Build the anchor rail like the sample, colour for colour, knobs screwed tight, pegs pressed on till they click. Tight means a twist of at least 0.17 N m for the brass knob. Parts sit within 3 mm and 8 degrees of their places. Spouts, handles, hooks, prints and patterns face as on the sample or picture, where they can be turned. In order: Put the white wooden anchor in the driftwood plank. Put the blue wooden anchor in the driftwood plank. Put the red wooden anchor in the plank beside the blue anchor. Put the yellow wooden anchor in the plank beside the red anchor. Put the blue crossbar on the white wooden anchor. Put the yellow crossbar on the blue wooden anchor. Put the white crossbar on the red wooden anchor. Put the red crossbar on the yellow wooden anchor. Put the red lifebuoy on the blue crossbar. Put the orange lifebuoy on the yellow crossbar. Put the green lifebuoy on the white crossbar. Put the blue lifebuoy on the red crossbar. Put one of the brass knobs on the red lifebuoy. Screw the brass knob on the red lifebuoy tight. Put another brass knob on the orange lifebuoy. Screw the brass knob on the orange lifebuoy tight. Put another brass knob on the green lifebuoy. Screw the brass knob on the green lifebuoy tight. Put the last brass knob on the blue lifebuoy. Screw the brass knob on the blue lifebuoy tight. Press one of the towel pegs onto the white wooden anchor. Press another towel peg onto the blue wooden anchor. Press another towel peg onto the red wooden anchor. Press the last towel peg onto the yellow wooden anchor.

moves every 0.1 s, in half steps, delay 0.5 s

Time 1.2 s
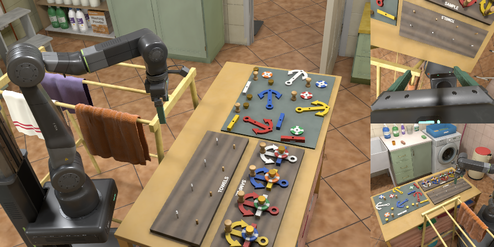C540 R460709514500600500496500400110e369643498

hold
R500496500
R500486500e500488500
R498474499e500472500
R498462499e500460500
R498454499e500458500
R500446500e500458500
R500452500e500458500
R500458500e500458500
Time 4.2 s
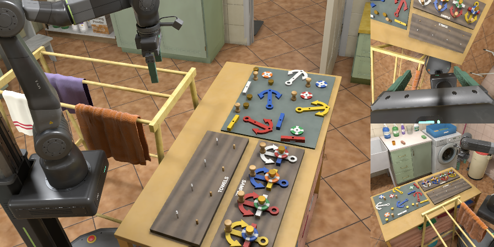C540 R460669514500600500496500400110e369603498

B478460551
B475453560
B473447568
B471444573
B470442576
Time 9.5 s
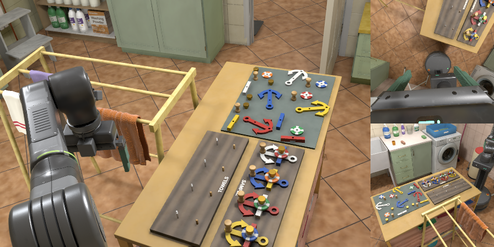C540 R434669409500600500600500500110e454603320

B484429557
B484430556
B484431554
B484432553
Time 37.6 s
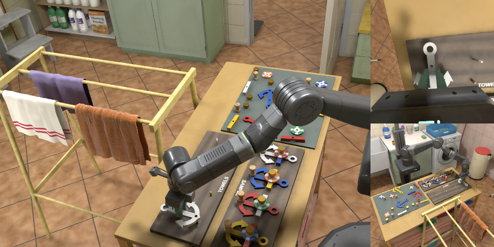C540 R467766452492600502541501591017e555667458

R504508501
R504508501
R502508501
R502510501
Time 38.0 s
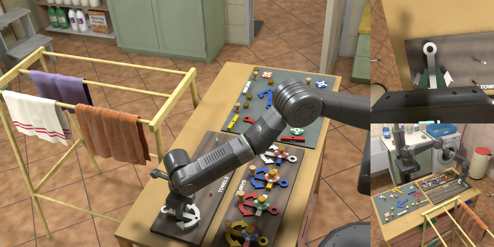C540 R467768452492600502541501591017e555668458

R502510501
R502508501500500500510
R502504501500500500509
hold
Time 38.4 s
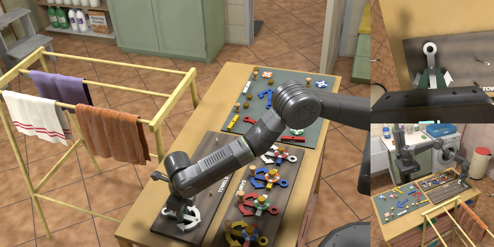C540 R467770452492600502541501591017e554669458

hold
hold
hold
hold
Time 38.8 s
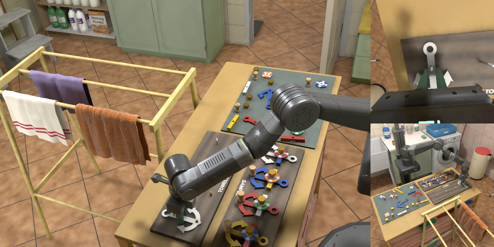C540 R467773452492600502541501591017e554671458

hold
R506480500497500492500
R509462499496500483500
R506446502
R507440509500498496504
R522444532498490499500
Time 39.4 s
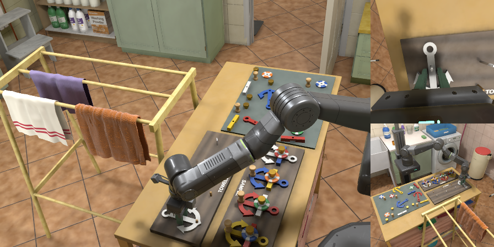C540 R467773452492600502541501591026e554671457

R537464560500480500500
R552480587500470500500
R565490603500464500500
R570496613500462500500
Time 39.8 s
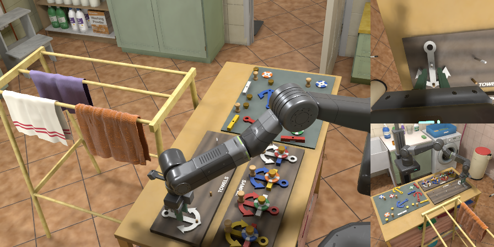C540 R468767452499600500541500591026e553671459

R571500616501462498500
R569502615501462498500
R570502613500462500500
R571500614502462501500
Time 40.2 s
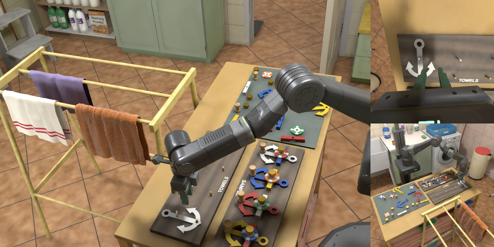C540 R475758463499600500528500596030e558658465

R571500616502462501500
R569500615500462500500
R569500615501462498500
R570502613503460499500
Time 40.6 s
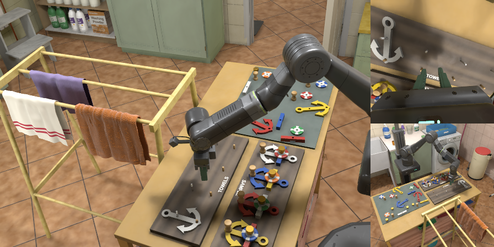C540 R489758487500600500500500600030e564646478

R570502613502460501500
R570502613500462500500
R569500615500462500500
R569500615500460500500
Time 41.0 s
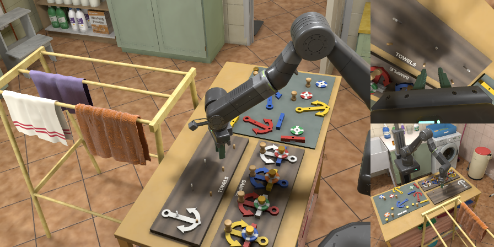C540 R505759512499600499472500596030e571638491

R570502613503460499500
R568502612503462499500
R568502612500462500500
R570500613500462500500
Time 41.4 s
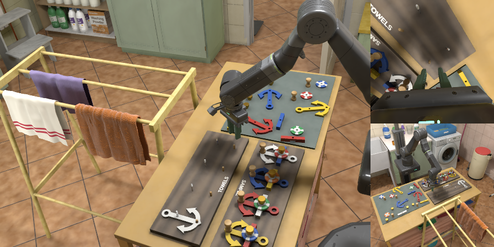C540 R520760536499600499445500584030e577634505

R570500613502460501500
R568502612503460499500
R567504610503462499500
R563508602502464501500
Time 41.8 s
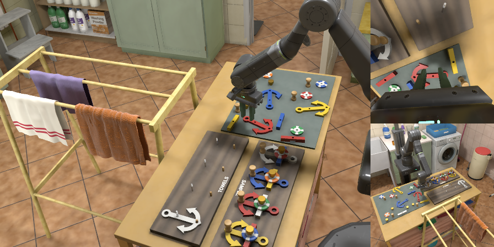C540 R535760561500600500423500564030e583634519

R556516588500468500500
R537526560500480500500
R518532531502490501500
R507522509503496499500
